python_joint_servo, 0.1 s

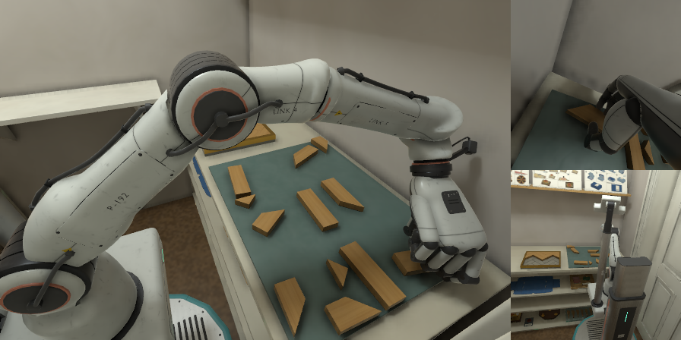R joints 5 44 64 -66 97 79, 724 -194 863, 0 1 -100, -25 -97 -1, 21, tips 24 36 155, 24 95 156, 9 61 104, -14 57 93, -30 56 84. Torso joints 404. Base. Camera 272 -312 1326, 31 73 -61, 92 -39 0
arm.servo_j([0.093, 0.776, 1.117, -1.146, 1.685, 1.382])
arm.gripper.move(0.021)
arm.move_thumb(0.024, 0.036, 0.155)
arm.move_index(0.024, 0.095, 0.156)
arm.move_middle(0.009, 0.061, 0.104)
arm.move_ring(-0.014, 0.057, 0.093)
arm.move_little(-0.030, 0.056, 0.084)
torso.move(0.404)
base.move(0.000, 0.000, 0.000)

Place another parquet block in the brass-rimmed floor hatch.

arm.servo_j([0.093, 0.775, 1.116, -1.147, 1.687, 1.380])
arm.gripper.move(0.005)
arm.move_thumb(0.025, 0.050, 0.151)
arm.move_index(0.026, 0.082, 0.151)
arm.move_middle(0.009, 0.061, 0.100)
arm.move_ring(-0.014, 0.057, 0.090)
arm.move_little(-0.029, 0.057, 0.080)
